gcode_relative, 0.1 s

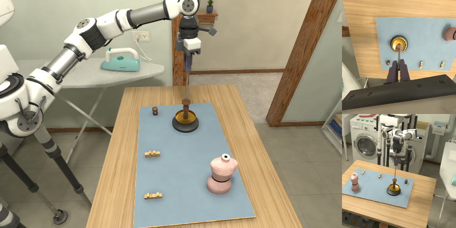R 737 299 307, 1 0 -100, 39 -92 0, 7. Base. Camera 728 -407 680, -6 75 -65, 100 7 -2

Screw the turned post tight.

G91 G1 X0.2 Y-0.5 Z0.0 A0.2 B0.3 C-12.7 S0.0
